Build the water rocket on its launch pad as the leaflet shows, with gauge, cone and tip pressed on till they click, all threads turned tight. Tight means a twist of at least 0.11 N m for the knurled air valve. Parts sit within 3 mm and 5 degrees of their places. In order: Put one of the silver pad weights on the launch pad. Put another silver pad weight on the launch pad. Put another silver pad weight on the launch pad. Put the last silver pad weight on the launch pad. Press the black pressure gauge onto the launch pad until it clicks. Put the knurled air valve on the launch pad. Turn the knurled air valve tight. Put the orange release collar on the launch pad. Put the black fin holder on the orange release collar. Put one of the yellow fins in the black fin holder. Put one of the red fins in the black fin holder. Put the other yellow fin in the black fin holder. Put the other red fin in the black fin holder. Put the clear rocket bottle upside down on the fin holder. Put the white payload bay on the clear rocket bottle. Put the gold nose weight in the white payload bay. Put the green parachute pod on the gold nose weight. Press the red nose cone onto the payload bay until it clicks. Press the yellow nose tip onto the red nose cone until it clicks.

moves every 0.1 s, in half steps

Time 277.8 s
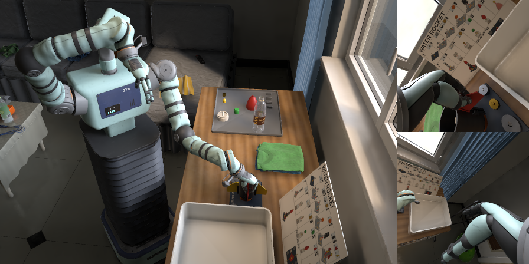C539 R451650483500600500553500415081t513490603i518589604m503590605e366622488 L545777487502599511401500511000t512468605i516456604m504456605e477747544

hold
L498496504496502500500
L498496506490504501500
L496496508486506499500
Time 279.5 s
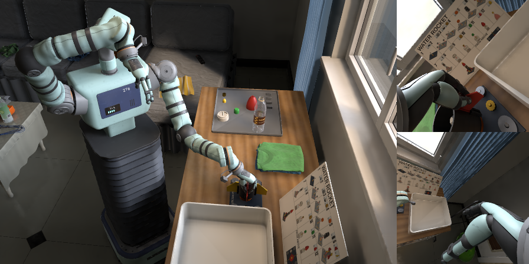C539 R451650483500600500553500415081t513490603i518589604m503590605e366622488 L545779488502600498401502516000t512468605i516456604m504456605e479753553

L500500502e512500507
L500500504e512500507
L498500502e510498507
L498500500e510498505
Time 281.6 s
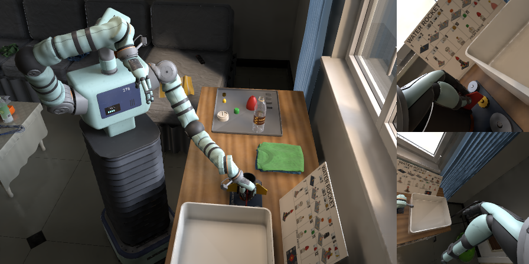C539 R451650483500600500553500415081t513490603i518589604m503590605e366622488 L545791488502600497401502515000t512468605i516456604m504456605e489753561

hold
hold
Lt500499500i501500500m500499500
L498494502t501500500i500501500m500501500
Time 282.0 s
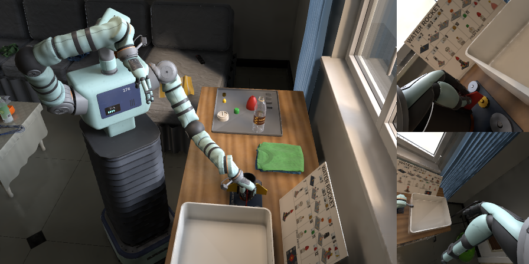C539 R451650483500600500553500415081t513490603i518589604m503590605e366622488 L545791488502600497401502515000t512469605i517456604m504456606e489753561

Lt500501500i500499500m500499500
L498494500t500501500i499499500m500499500
L498494500t500502500i500497500m500497500
L498490502t500502500i500497500m500497500
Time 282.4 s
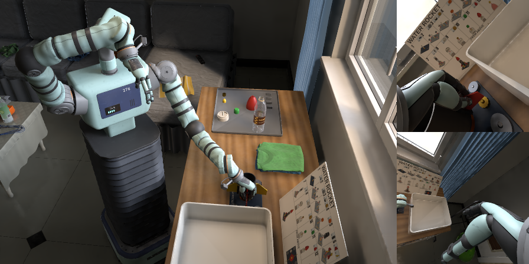C539 R451650483500600500553500415081t513490603i518589604m503590605e366622488 L545790488502600497401502515004t512471605i516454604m504454606e489753560

L498472502t500508500i500491501m500490500
L498450502t500512500i500485501m500487500
L499422514502502494500t500516500i501481501m500483500
L502400530505504488500t501518500i501480500m499484500
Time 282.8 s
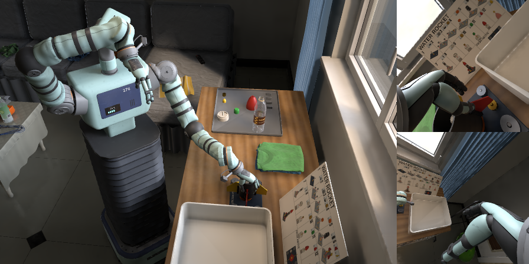C539 R451650483500600500553500415081t513490603i518589604m503590605e366622488 L546777490505600498402505517034t512484605i517437606m504438606e488753560

L505406558509508481500t501519500i501481500m499482500
L511422583511512475500t500519499i500481499m499480499e511520557
L516440599514514471500t500518498i500484499m500480500e519522581
L516456607516516471500e520518593
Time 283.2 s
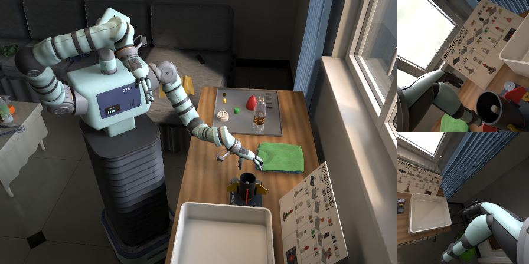C539 R451650483500600500553500415081t513490603i518589604m503590605e366622488 L549761509524597505406522527080t513507604i517413605m503414606e490757571

L517468611518516473500i500495499m500493500e520512605
L517474613521516477500e521504613
L517482613523516481500e519494617
L517488613525516482500e515484621
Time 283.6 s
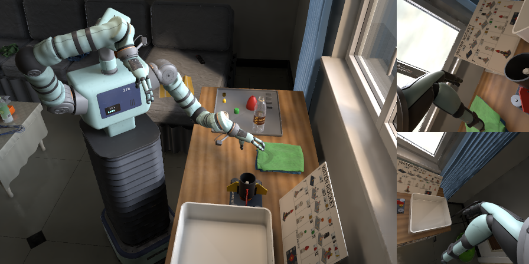C539 R451650483500600500553500415081t513490603i518589604m503590605e366622488 L554757534541590515415532543081t513510603i517410604m503411606e494758597

L519492615527514484500e509472624
L519496615527512486500e503462622
L517502615529508490500e499456616
L517508613532506492500
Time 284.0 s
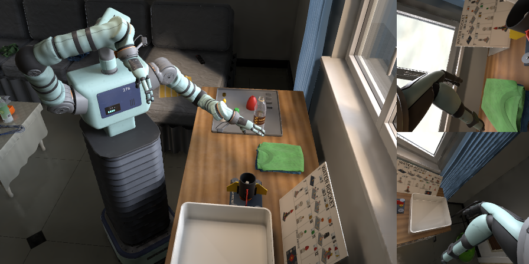C539 R451650483500600500553500415081t513490603i518589604m503590605e366622488 L559757560551581529423529556081t513510603i517411604m503411606e495750624

L519512611532504494500
L518516609534500494500
L518524607536496494500
L518532607536494496500e483454557
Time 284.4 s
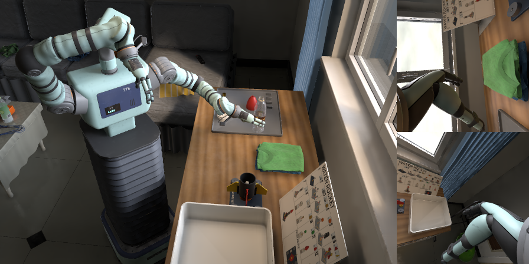C539 R451650483500600500553500415081t513490603i518589604m503590605e366622488 L564762585554568549423517562081t513510603i517411604m503411606e491739643

L518540605536490496500e485464543
L516550601536486494500e486480527
L515564591534484494500
L515572579532484494500
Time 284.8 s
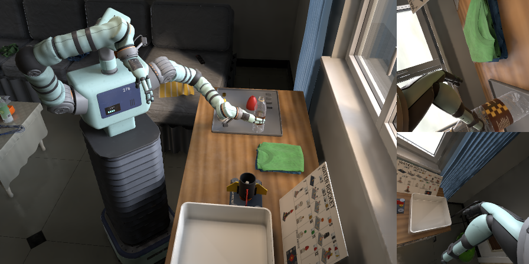C539 R451650483500600500553500415081t513490603i518589604m503590605e366623488 L568774607551551570418504557081t513510603i517411604m503411606e488734650

L509578558524488497500
L504576536514492497500
L503556522506496498500e501516484
L503532514502498500500e506504492
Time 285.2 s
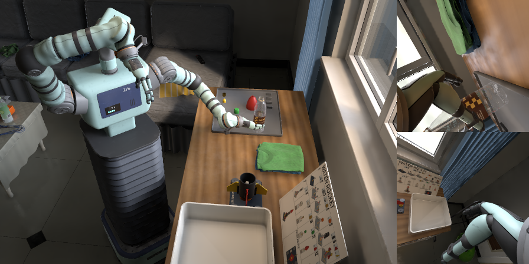C539 R451650483500600500553500415081t513490603i518589604m503590605e366622488 L570789615548542577415500553081t513510603i517411604m503411606e487739647

L500512508
L498500502
hold
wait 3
L498496498
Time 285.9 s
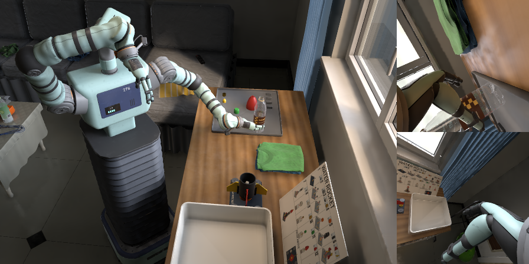C539 R451650483500600500553500415081t513490603i518589604m503590605e366622488 L570790615547542577415500552081t513510603i517411604m503411606e487739646

hold
hold
hold
L505496514
L514496525
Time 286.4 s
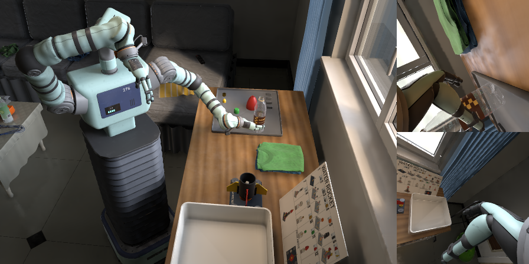C539 R451650483500600500553500415081t513490603i518589604m503590605e366622488 L571790616547542577415500552081t513510603i517411604m503411606e487739646

L518496533
L520496535
L518496533
L514496529
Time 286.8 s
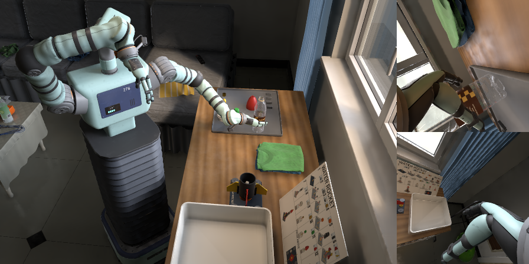C539 R451650483500600500553500415081t513490603i518589604m503590605e366622488 L575790624547542577415500552081t513510603i517411604m503411606e489735648

L509496519
L505496512
L500494506
hold
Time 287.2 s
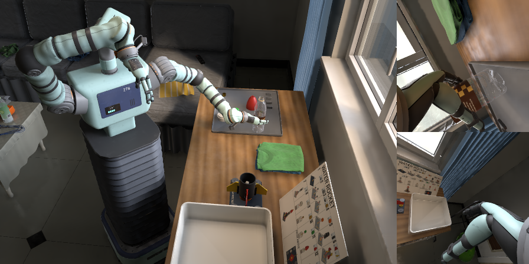C539 R451650483500600500553500415081t513490603i518589604m503590605e366622488 L577790627547542577415500552081t513510603i517411604m503411606e489734649

L498496500
hold
Lt500498501i500503501m500503500
Lt500492501i500508501m500508499
Lt500489501i500511501m500511500
